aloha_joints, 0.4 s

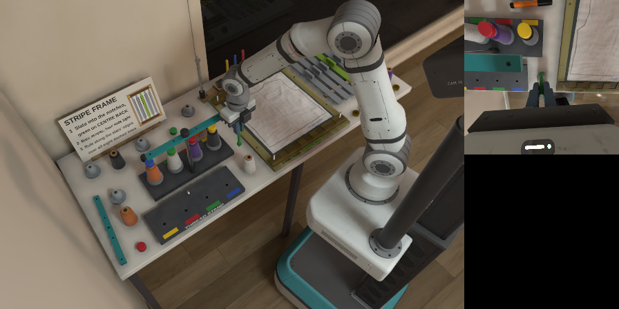R joints -20 20 117 0 43 25, 483 156 993, 0 -1 -100, -7 -100 1, 9. Torso joints 530. Base. Camera -84 731 1998, 42 -40 -82, -72 -69 -4
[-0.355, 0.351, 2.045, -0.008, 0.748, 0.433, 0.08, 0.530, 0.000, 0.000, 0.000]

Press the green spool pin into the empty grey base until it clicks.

[-0.557, 0.414, 2.009, 0.001, 0.724, 0.628, 0.00, 0.530, 0.000, 0.000, 0.000]
